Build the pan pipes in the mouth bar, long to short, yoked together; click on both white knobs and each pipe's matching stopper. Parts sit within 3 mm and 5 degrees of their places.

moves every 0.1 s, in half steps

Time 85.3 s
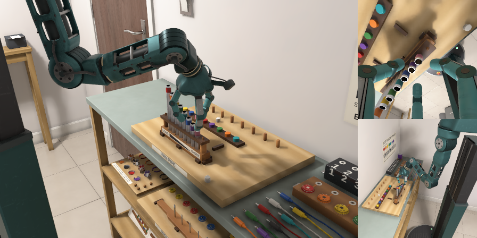C526 R506608467497599511428505431051t500466653i529517653m470517652e431563461

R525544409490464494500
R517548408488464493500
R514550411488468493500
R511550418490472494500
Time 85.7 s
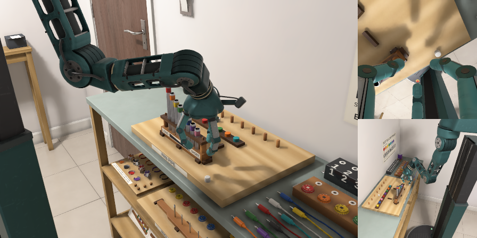C526 R510617448499600503448502415051t500466653i529517653m470517652e440561455

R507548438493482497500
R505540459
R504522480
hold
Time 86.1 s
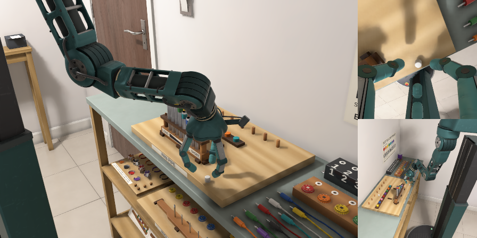C526 R511626438500600500455500411051t500466653i529517653m470517652e444559451

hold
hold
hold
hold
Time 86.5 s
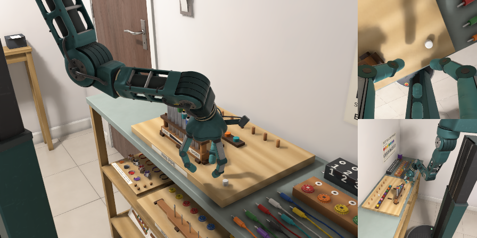C526 R511625439500600499454500411051t500466653i529517653m470517652e444559451

hold
hold
R510490496t500503500i498499500m502499500
R523482490t500506500i495497500m506496500
